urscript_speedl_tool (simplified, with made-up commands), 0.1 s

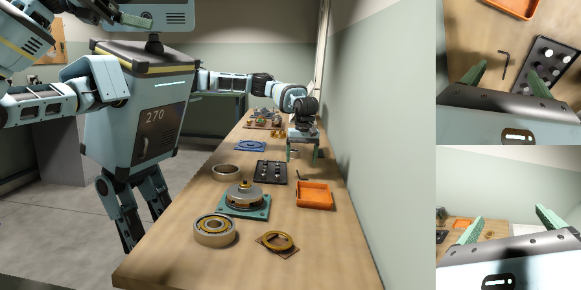R -167 -80 643, 93 21 -30, -21 -36 -91, 110. L 325 398 1096, 0 100 0, -99 0 12, 89. Base. Camera 478, 0 30 96, 100 0 0

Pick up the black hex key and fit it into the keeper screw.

right: speedl(in_tool([0.000, 0.000, 0.000, 0.00, 0.00, 0.00]), a=5)
right: rq_move(0)
left: speedl(in_tool([-0.091, -0.010, 0.116, 0.00, 0.03, 0.03]), a=5)
left: rq_move(142)
set_base([0.000, 0.000, 0.00])
